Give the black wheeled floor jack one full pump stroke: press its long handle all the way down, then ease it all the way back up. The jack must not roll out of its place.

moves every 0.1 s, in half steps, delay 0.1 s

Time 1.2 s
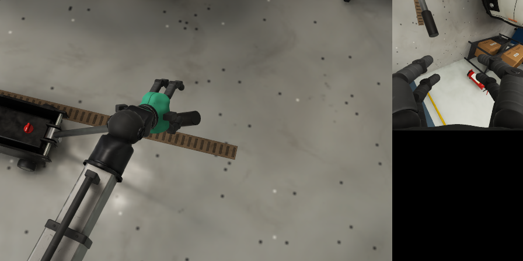C569 R504775374541570559498436577071t518454647i518540647m482540647r482460647e469732315

R511404532543486463500t500501500i500493499m500493499r500507499
R501398528543484463500t500512499i500478496m500478496r500522496
R488394520545484463500t500505499i500494499m500494499r500506499
R478390510543482465500t500502500i500506501m500506501r500494501
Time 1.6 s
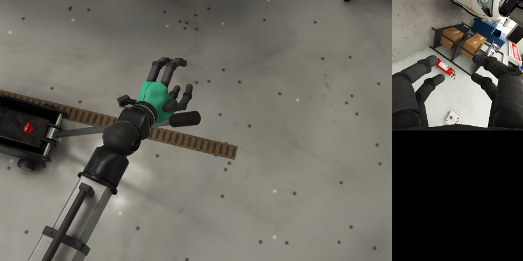C569 R506753381547534581471419551048t518464646i518527645m482527645r482473645e467732309

R466390503543480465500
R458390497543480463500i500508501m500508501
R450394489541478465500r500497500
R444402481539478467500
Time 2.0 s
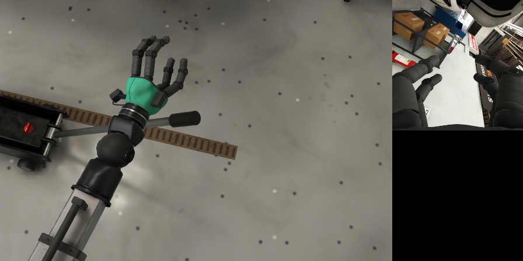C569 R498729382539495592445419519059t518462647i518537647m482537647r482463647e464732303

R442414477535480469500
R448430477530482475500
R458450479522486482500
R470466485516490488500
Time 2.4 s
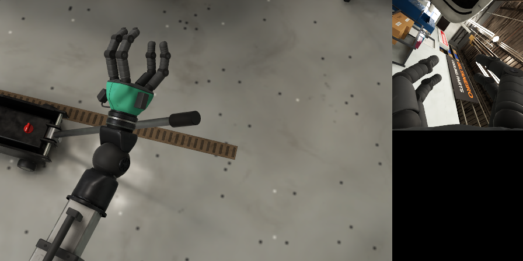C569 R486712377521467592429430491059t518462647i518537647m482537647r482462647e462732298

R482480490510492492500
R492490496
hold
R500500502
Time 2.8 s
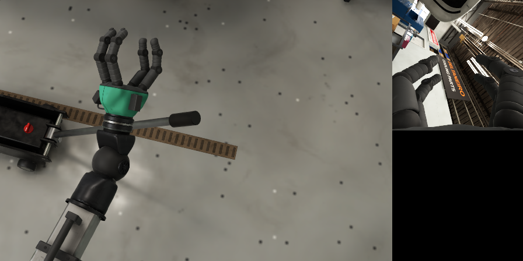C569 R482708375516461591426435484059t518462647i518537647m482537647r482462647e462732296

hold
hold
R500506500e498506500
R500514500e498514500
R500520500e498522500
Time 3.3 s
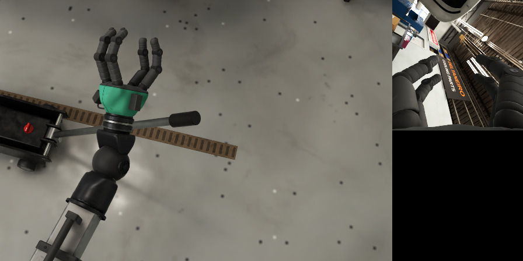C569 R482709375516461591426435484059t518462647i518537647m482537647r482462647e462733296

R500526500e500526500
R500532500e500534500
R500540500e498538500
R500544500e498542498
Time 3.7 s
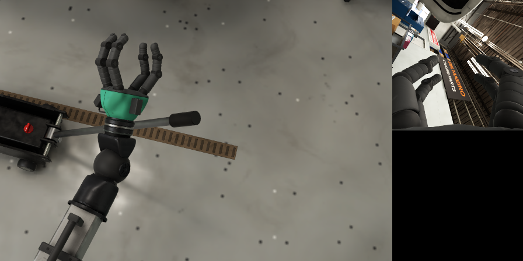C569 R482714375516461591426435484059t518462647i518537647m482537647r482462647e462739296

R500550500e498542498
R500554500e498542496
R500554500e498542496
R500552500e498542498
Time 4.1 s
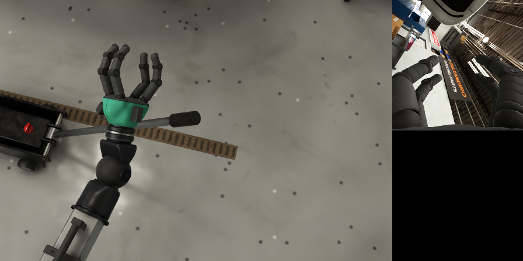C569 R482725375516462591426434485059t518462647i518537647m482537647r482462647e462748296

R500548500e500542500
R500548500e500542500
R500548500e500542500
R500550500e498542498
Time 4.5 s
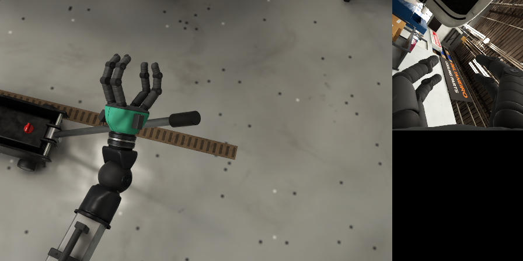C569 R482736375516462591426434485059t518462647i518537647m482537647r482462647e462761296

R500550500e498542498
R500550500e500542500
R500550500e500542500
R500546500e500542500
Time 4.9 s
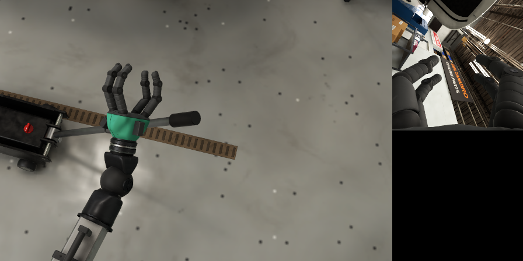C569 R482745375516462591426434486059t518462647i518537647m482537647r482462647e462768296

R500546500e500542500
R500550500e500542500
R500550500e498542498
R500550500e500542500
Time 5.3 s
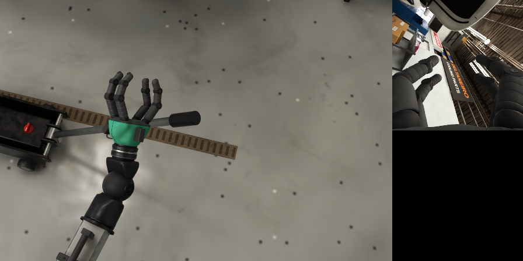C569 R482757375516462591426434486059t518462647i518537647m482537647r482462647e462781296

R500548500e500542500
R500548500e500542500
R500548500e500542500
R500548500e500542500
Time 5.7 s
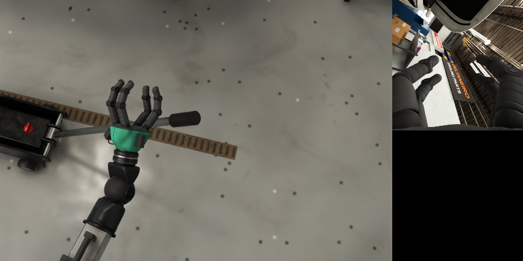C569 R482766375516462591426434486059t518462647i518537647m482537647r482462647e462791296

R500548500e500542500
R500548500e500542500
R500548500e500542500
R500550500e498542500
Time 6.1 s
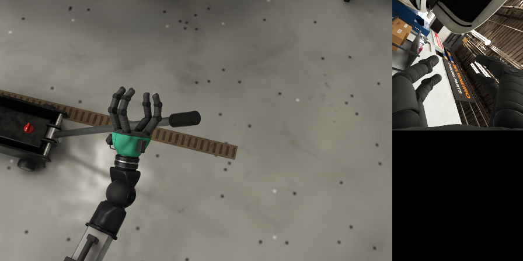C569 R482776375516462591426434485059t518462647i518537647m482537647r482462647e462801296

R500548500e500542500
R500548500e500542500
R500548500e500542500
R500550500e498542500
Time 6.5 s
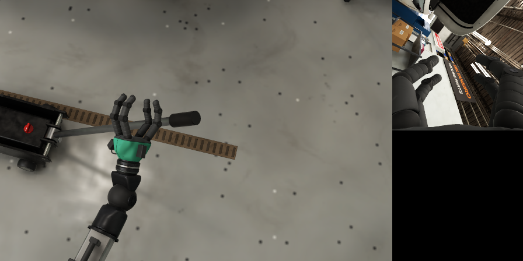C569 R482785375516462591426434485059t518462647i518537647m482537647r482462647e462808296

R500550500e498542500
R500548500e500542500
R500548500e500542500
R500548500e500542500
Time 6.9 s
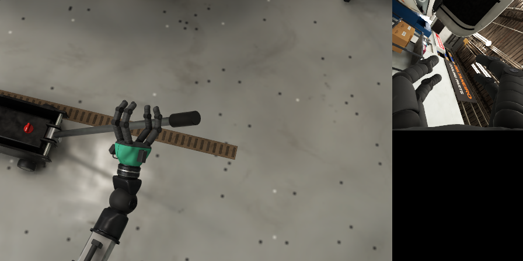C569 R482795375516462591426434486059t518462647i518537647m482537647r482462647e462818296

R500544500e500542502
R500538500e500542502
R500532500e500536502
R500524500e500524502
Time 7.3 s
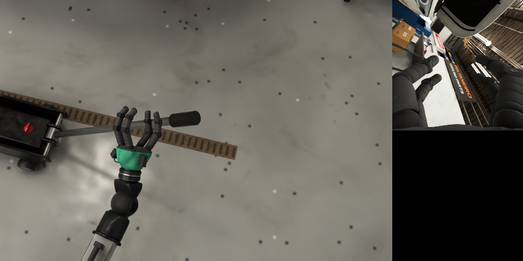C569 R482805375516461591426435485059t518462647i518537647m482537647r482462647e462830296

R500514500e500514500
R500508500e500508500
hold
hold
